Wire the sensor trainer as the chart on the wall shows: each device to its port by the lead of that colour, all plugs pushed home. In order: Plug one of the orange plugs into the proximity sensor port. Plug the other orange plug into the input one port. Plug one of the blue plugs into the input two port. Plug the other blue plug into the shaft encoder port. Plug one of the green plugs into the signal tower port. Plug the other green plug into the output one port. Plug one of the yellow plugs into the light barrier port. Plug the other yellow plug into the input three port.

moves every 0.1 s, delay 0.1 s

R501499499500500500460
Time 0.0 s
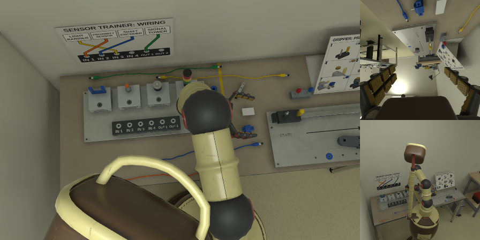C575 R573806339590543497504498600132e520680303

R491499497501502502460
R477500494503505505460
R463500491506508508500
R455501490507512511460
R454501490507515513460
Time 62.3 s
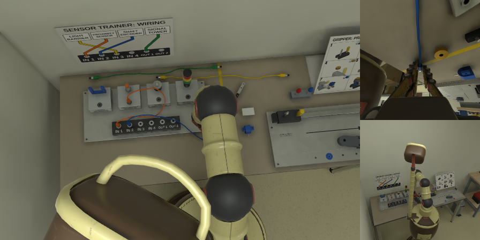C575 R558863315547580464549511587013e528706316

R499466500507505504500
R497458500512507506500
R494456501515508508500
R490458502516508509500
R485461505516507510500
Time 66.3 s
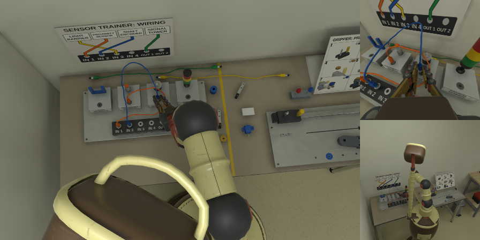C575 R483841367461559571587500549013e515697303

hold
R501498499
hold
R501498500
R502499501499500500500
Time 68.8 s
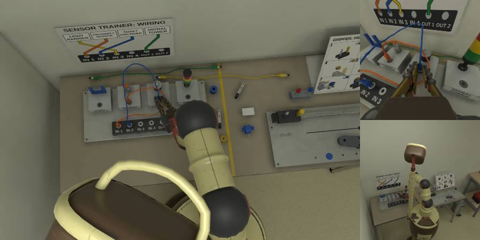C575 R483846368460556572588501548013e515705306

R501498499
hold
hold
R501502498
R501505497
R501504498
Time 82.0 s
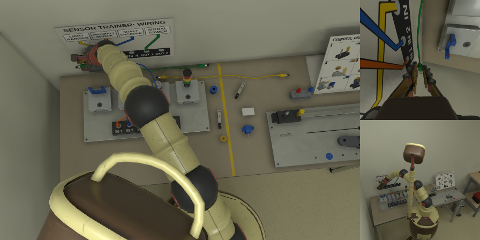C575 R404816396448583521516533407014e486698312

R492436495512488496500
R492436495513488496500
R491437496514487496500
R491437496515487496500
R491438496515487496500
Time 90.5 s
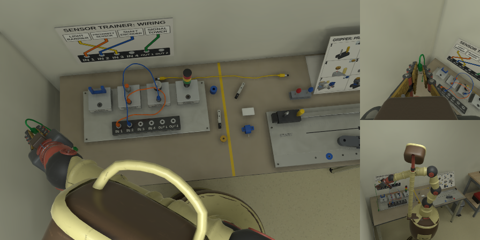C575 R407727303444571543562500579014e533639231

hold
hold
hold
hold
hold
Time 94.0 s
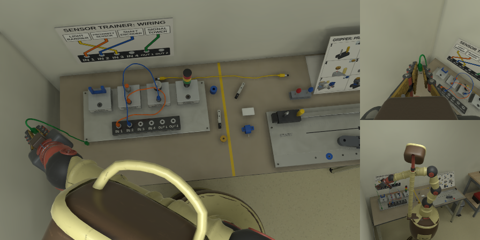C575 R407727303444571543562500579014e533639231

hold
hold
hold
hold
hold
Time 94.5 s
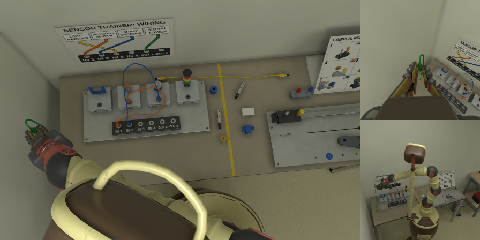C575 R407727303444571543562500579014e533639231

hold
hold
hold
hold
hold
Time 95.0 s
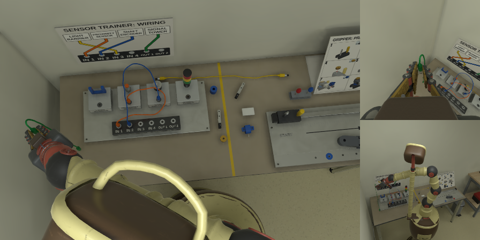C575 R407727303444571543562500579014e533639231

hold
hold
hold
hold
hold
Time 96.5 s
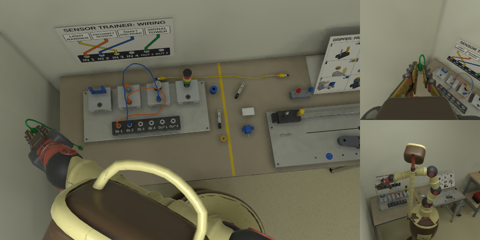C575 R407727303444571543562500579014e533639231

hold
hold
hold
hold
hold
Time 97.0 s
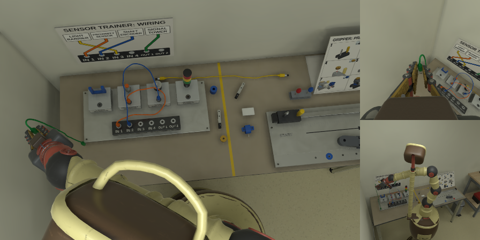C575 R407727303444571543562500579014e533639231

hold
hold
hold
hold
hold
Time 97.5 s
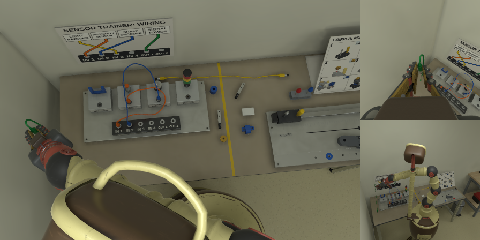C575 R407727303444571543562500579014e533639231

hold
hold
hold
R510503489
R519509479
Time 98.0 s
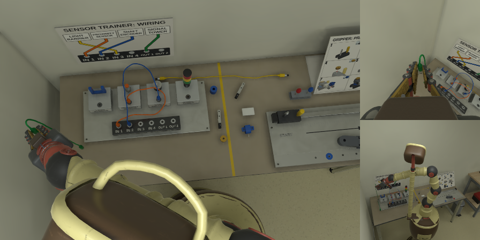C575 R407727303444571543562500579014e533639231

R530516471
R536523469
R539533477
R537540488
R533546501499501498500
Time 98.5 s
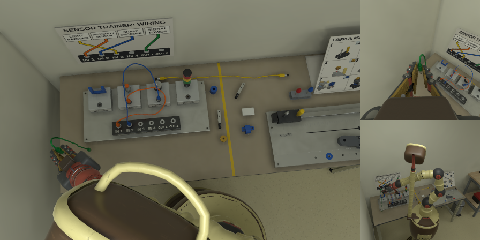C575 R423739291444570544562500579014e546642225

R530547511498502496500
R531545518497505494500
R534541522495507494500
R538536525495509495500
R540533528494510498500
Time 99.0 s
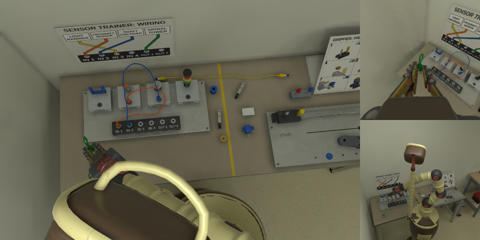C575 R439763299452577543567500574014e543646225

R542528531494511501500
R542524532494512504500
R542522533494513507500
R542522534494513510500e487502523
R542521534496513513500e491509525
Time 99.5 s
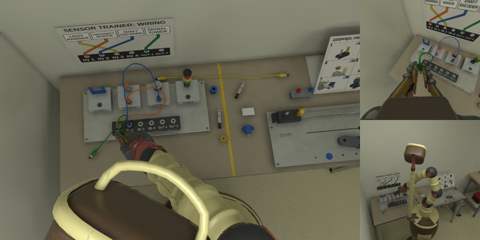C575 R459778315455579542580513559014e533643233

R542521534498513514500
R543522533501513513500
R542522533503513512500
R541523533506513510500
R541524533509513508500
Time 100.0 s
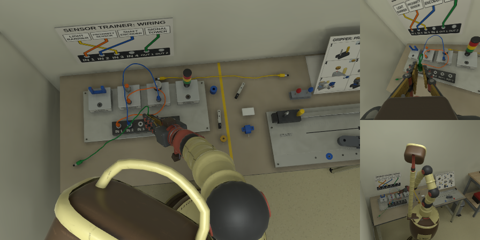C575 R480791333447568551584534541014e530650250

R541526533511513504500
R542526532512512500500
R542526532512512496500
R542526532512511493500
R539529532510510491500
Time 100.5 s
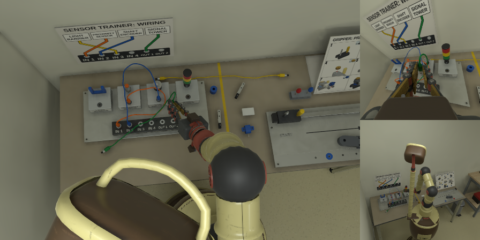C575 R501805350457555572590531530014e533666269

R536532532509508489500
R528538531507506488500
R520543529505504488500
R508546525502502491500
R500545519500500494500
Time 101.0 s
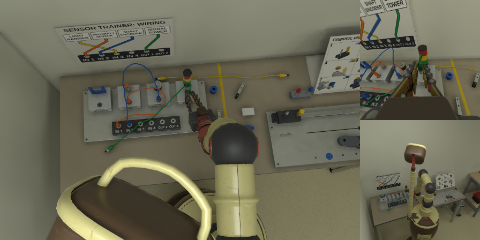C575 R515825367474552582597510524014e535685286

R497538511500500497500
R498529504
R499515501
hold
hold
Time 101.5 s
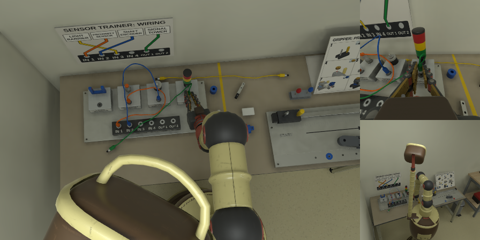C575 R515841372476553582597507523014e533702297

hold
hold
hold
hold
hold
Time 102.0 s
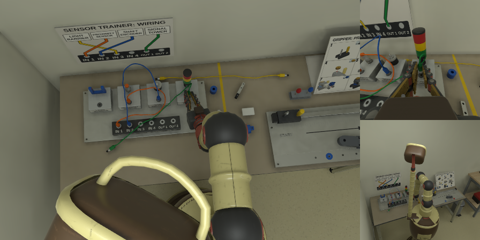C575 R515841372476553582597507524014e533702297

hold
hold
hold
R501499498
R501501497
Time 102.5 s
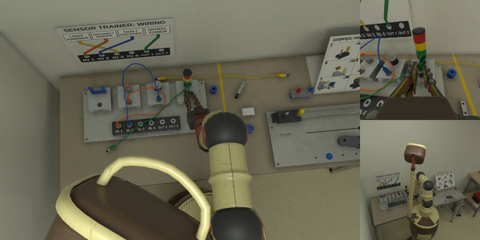C575 R515841372476553582597507524014e533702297

R501503497
R501504497
R500504498
R500503499
R500503499
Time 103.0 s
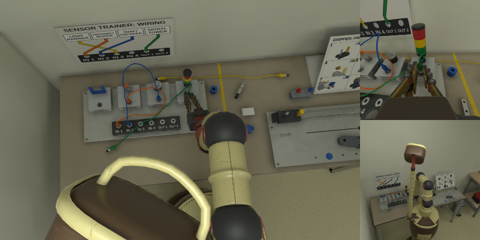C575 R515843371476553582597507524014e533704298

R501503499
R501504498
R501505497
R501506497
R501506497
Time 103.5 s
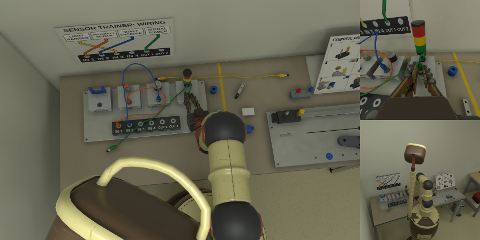C575 R515845371476552582597507524014e533706299

R501507496
R500509496
R500510496
R500511495
R501511494
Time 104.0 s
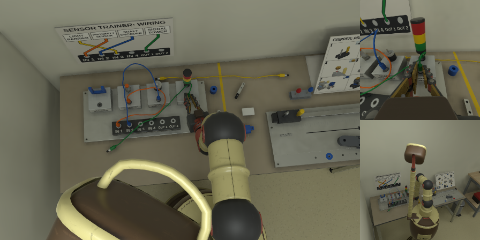C575 R515847371476551583597507524013e533709300

R501498499500500500500
R500498499498500500500
hold
hold
hold
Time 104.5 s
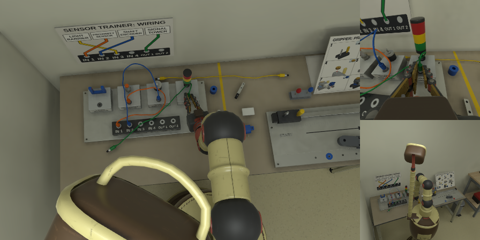C575 R515847371477552582597507523013e533708299

hold
R501498497499500500500
R501502496
R501505496
R500503496
R500501497
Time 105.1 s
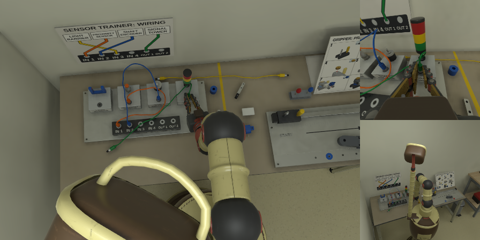C575 R515847371477551583597506524013e533709300

hold
hold
R500498499501500500500
hold
hold
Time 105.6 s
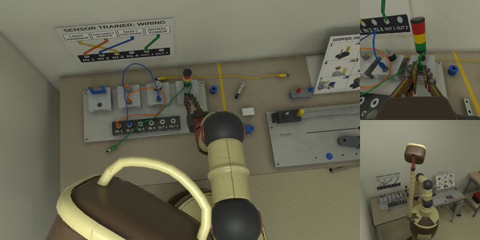C575 R515847371477551583597506523013e532709299

R501498499
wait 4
R500498499500500500510
hold
hold
hold
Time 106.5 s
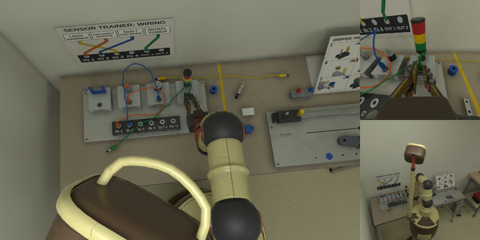C575 R515847371477551583597506523014e532708299

hold
hold
R502496496
R504488487498500501500
R507478478
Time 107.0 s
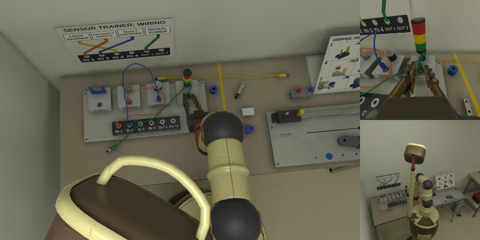C575 R515846370477551583597506523024e532708299

R509467469
R510462462500499500500
R511458459
R509458459500500500500
R501459459500502501500
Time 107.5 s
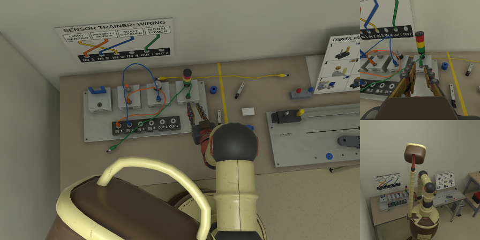C575 R520829353476553582597507524024e536691287

R490461459500503502500
R476468461500503503500
R463474466500502504500
R453484473499501505500
R449490479499501505500
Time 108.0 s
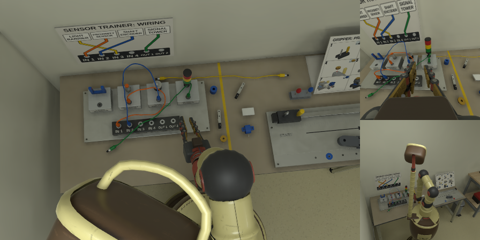C575 R509813333478553582598512519024e529674269

R449497483499501506500
R451500485499502506500
R453504488496504506500
R456506490492507507500
R463507492488509508500
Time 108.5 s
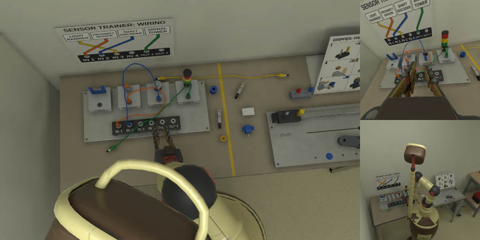C575 R484814326478554581597522512024e510673261

R471507494485510508500
R479507495484509508500
R482505497483509508500
R485506497483509508500
R485505498483509508500
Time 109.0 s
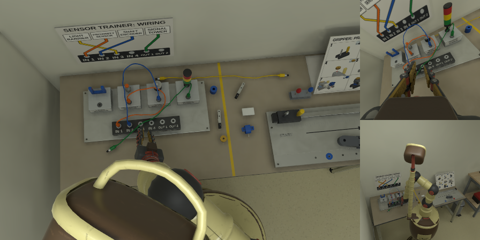C575 R470818324482571568593535487024e504669258

R486505497483508507500
R486505497483507508500
R485505497483506508500
R485505496482505508500
R484506496481503508500
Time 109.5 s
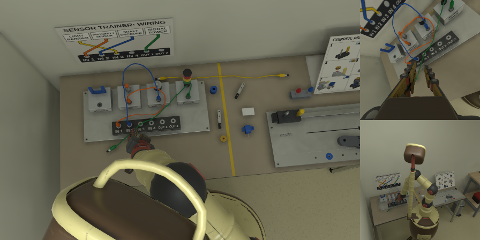C575 R462822323479586546584540464024e505667261

R485507497481502508500
R486508496481502507500
R486507496482503507500
R484509496482503508500
R483510497482503509500e498523520
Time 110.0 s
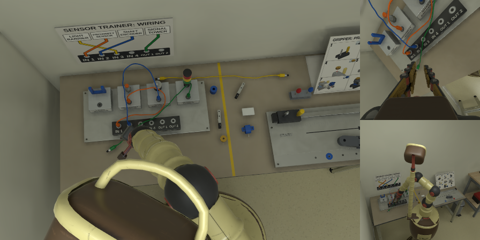C575 R453827321469594517577535447024e511675261

R484511497482504509500
R485512498482506509500
R486514497483507508500
R486516496483508508500
R485520496484509508500
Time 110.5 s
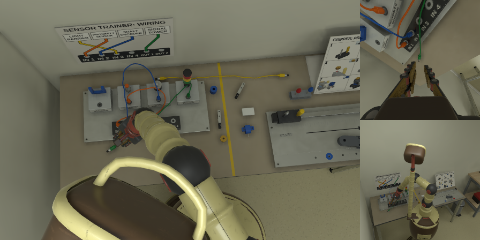C575 R445833321456590491567526430024e509686273

R483524496484510508500
R483531497487510506500
R483538498490509503500
R485538497494506502500
R489532497498503501500
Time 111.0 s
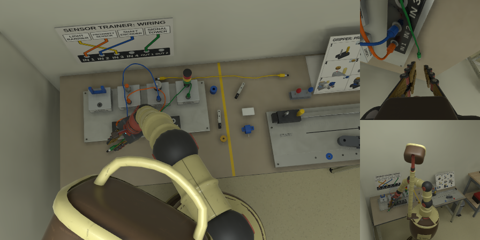C575 R435849320446581478553512416024e503702286

R495519498
R499508498
hold
hold
hold
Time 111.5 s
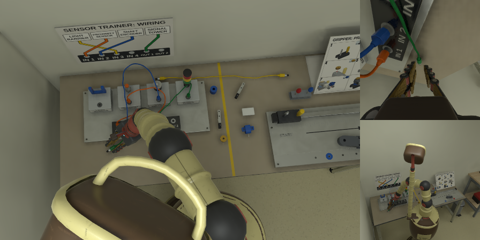C575 R433856320445581478552512415024e500711289

R500500500
R500502500501500500500
R500503500
R500503500501500500500
R500503501502501500500
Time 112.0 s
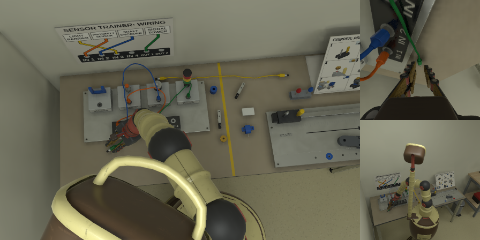C575 R432857320445581479552513415024e500711289

R500503500
R501504499
R501504499
R501504499
R500503500
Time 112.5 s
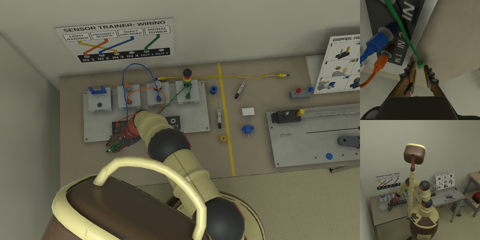C575 R432860320445581480551514415024e499714289

R500503499
R501503499
R501504498
R501504499
R501504498
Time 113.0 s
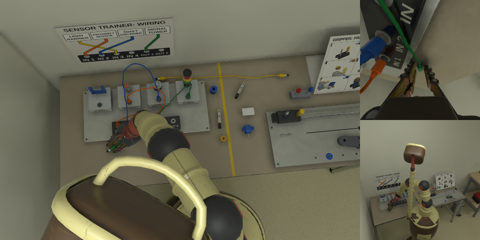C575 R432863321445581480551514415024e499716290

R501498498
R501498498
hold
hold
hold
hold
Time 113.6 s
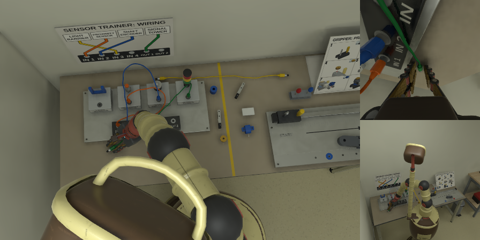C575 R432863321445581480551514415023e499716290

hold
R501499499
hold
hold
R501499499500500500476
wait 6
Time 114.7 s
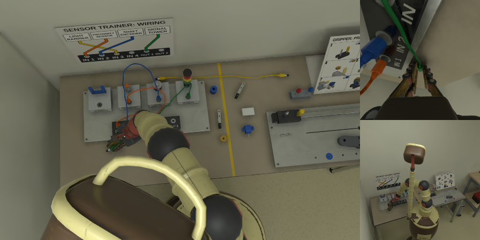C575 R432863321445581480551514415014e499716290

hold
hold
hold
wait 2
R501492498
R501478498
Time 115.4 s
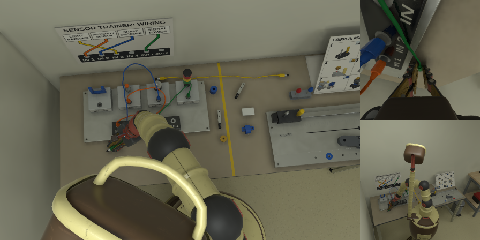C575 R432863321445581480551514415013e499716290

R501462499502499500500
R502451499504498499500
R504450498508496497500
R506456499513494496500
R508463498517493495500
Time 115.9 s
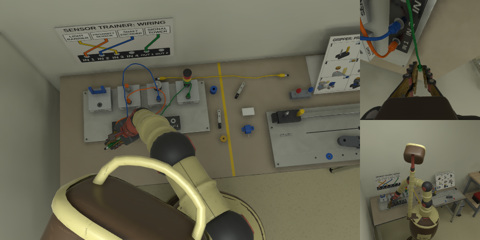C575 R433845320447583485553519417013e502700283

R509468497518492494500
R510470497518492493500
R511471498518492493500
R513473498518492494500
R514475497518492494500
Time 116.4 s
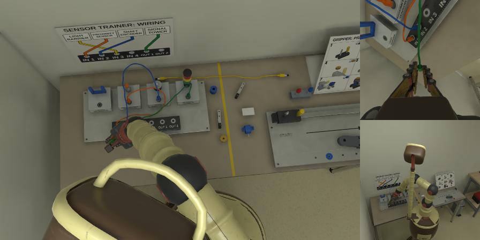C575 R438829320456590505565536433013e508684267

R515476496518492494500
R515476498518492493500
R517478500518492493500
R518480503518493493500
R520482504518494493500
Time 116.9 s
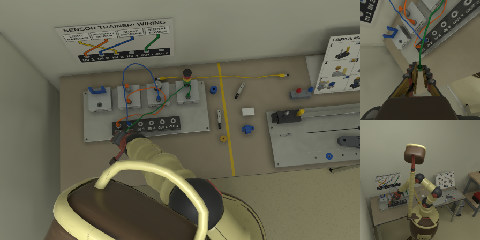C575 R446818319463589528577546457013e514674253

R521482505519494492500
R522484507519494491500
R524485509518494491500
R525488511518495491500
R526489512518495490500
